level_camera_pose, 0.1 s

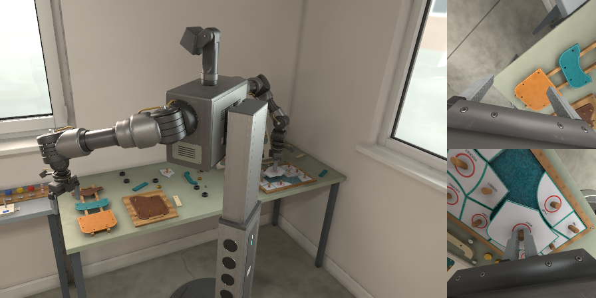R 347 900 1777, 0 100 0, -6 0 -100, 11. L -624 838 1230, 0 100 0, 39 0 92, 110. Base. Camera 970, 2 41 91, 100 -5 0
R587725694500600500494500400011 L344710557500600500539500592110 B500500500

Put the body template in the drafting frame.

R589731695500600500485500401000
